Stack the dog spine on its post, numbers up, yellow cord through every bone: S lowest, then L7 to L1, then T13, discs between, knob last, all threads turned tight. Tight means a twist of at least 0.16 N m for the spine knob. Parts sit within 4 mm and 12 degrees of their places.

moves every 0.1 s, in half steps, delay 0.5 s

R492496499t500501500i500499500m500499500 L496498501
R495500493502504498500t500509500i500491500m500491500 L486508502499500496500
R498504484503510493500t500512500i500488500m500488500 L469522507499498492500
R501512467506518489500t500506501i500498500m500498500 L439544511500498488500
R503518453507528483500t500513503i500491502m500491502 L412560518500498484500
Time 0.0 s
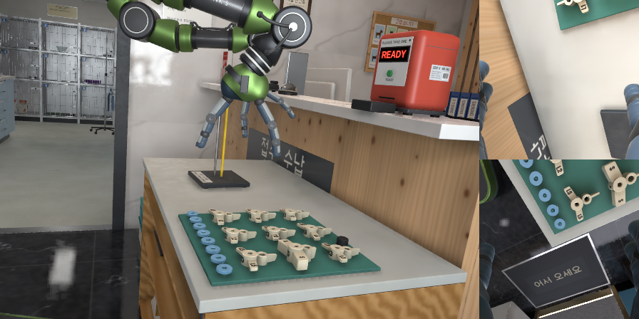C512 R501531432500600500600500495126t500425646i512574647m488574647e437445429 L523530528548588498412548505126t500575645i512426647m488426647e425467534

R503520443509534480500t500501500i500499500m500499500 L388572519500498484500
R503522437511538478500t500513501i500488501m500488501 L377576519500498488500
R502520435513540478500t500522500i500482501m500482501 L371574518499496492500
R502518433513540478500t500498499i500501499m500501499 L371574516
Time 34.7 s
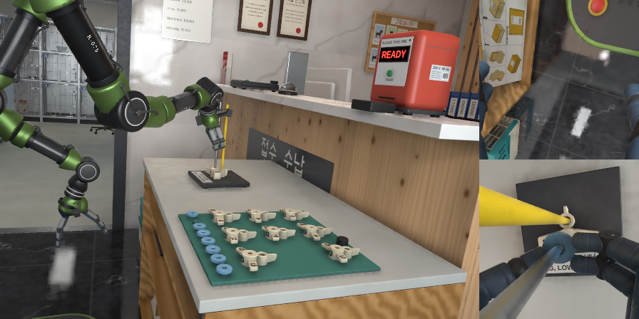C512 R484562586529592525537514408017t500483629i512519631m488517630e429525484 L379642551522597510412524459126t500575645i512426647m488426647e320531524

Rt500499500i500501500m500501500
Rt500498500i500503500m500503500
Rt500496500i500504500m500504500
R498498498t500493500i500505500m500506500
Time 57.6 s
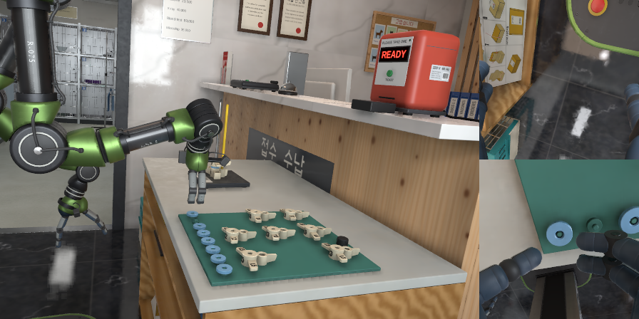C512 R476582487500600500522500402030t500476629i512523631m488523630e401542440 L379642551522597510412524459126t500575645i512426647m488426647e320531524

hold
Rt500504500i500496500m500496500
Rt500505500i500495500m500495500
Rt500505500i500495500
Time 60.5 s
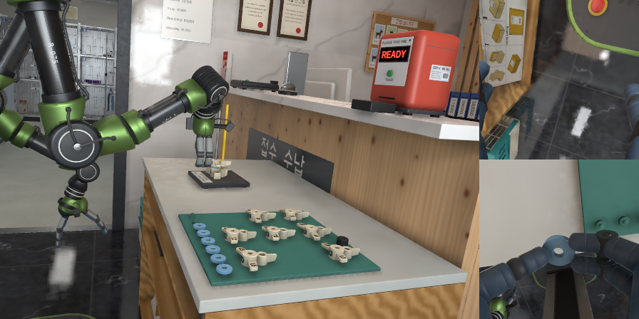C512 R478559509502600501524500403018t500482629i512516630m488518630e415540449 L379642551522597510412524459126t500575645i512426647m488426647e320531524

R506406608503496495500
R506406608504496497500
R507410610504496497500
R507416614504496497500
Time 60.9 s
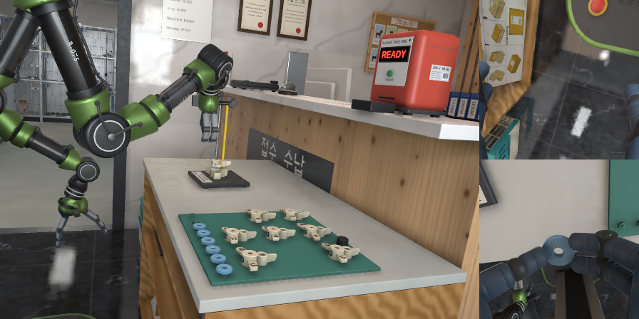C512 R479547524504600502526501404018t500482629i512516631m488518630e426535461 L379642551522597510412524459126t500575645i512426647m488426647e320531524

R506426620503496495500
R507438626503496495500
R507452628
R507464626504498497500
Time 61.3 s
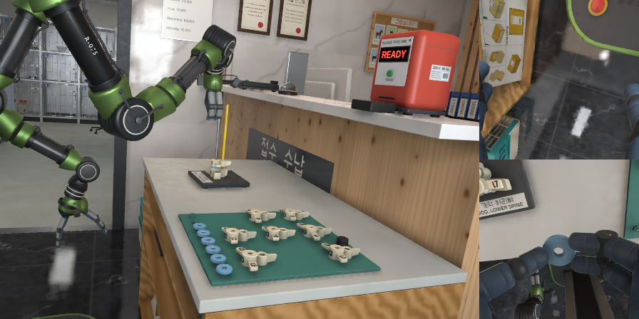C512 R481530544506600504529502404018t500482629i512516631m488518630e435527476 L379642551522597510412524459126t500575645i512426647m488426647e320531524

R506476606504498497500
R504486582
R504494552
R503498530
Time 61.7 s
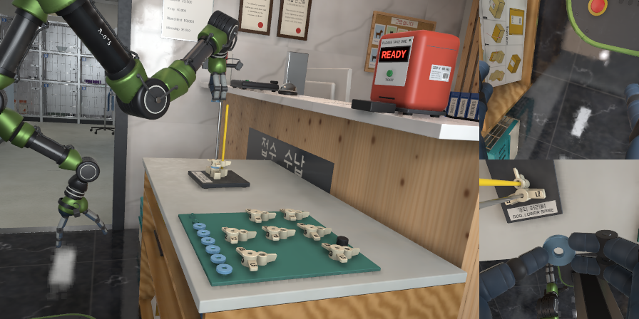C512 R482518563507600505531502405018t500482629i512516631m488518630e441515490 L379642551522597510412524459126t500575645i512426647m488426647e320531524

R500500514
hold
hold
hold
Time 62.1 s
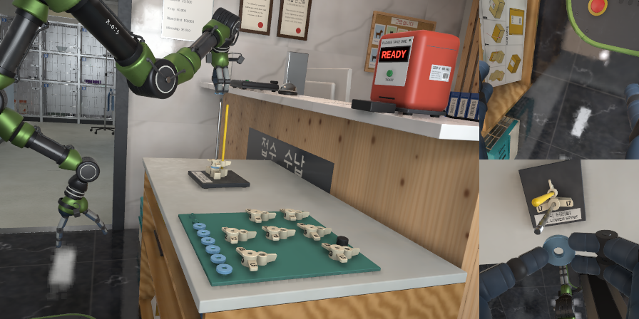C512 R483514580508600505532503405018t500482629i512516631m488518630e443503501 L379642551522597510412524459126t500575645i512426647m488426647e320531524

hold
hold
hold
R499498496
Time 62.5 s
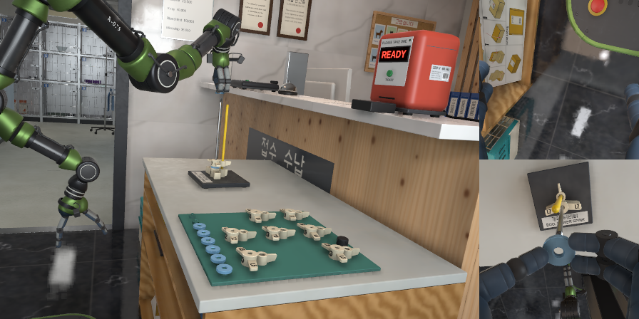C512 R484513586508599506532503405018t500482629i512516631m488518630e443501504 L379642551522597510412524459126t500575645i512426647m488426647e320531524

R499498494
hold
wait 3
R504508499
R506518501
